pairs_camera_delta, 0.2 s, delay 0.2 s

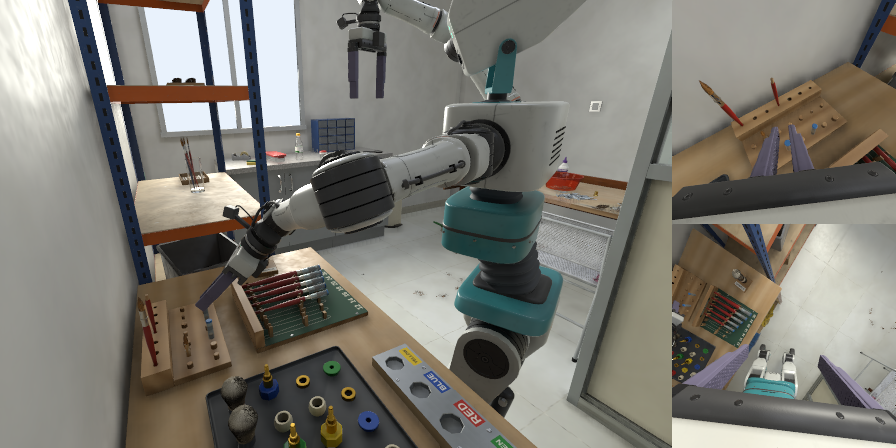R 94 -387 996, 2 94 34, 62 -28 73, 128. L -286 167 731, -68 70 22, -4 -34 94, 18. Base. Camera 1316, -2 -94 -34

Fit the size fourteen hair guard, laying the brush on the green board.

R: position x=+0 y=+0 z=+0 | L: position x=-1 y=+13 z=+7 rotation rx=+0.3 ry=-0.2 rz=+0.4 | base forward=+0 left=+0 turn_left=+0.0
